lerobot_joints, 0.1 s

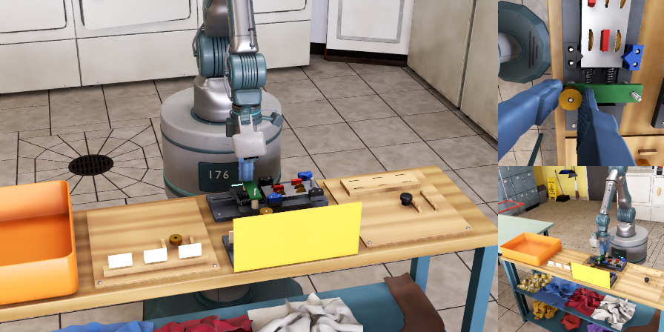R joints -5 14 132 -2 30 104, 424 29 866, 6 -1 -100, 99 -12 6, 25. Torso joints 93. Base. Camera 1927 -116 1725, -87 9 -48, 10 99 0
{"j1.pos": -4.9, "j2.pos": 13.9, "j3.pos": 132.2, "j4.pos": -2.0, "j5.pos": 30.3, "j6.pos": 103.7, "grip.pos": 28, "t1.pos": 92.7, "forward.pos": 0.0, "left.pos": 0.0, "turn_left.pos": 0.0}

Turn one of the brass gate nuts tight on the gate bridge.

{"j1.pos": -5.1, "j2.pos": 13.9, "j3.pos": 132.1, "j4.pos": -3.9, "j5.pos": 30.8, "j6.pos": 122.5, "grip.pos": 0, "t1.pos": 92.6, "forward.pos": 0.0, "left.pos": 0.0, "turn_left.pos": 0.0}
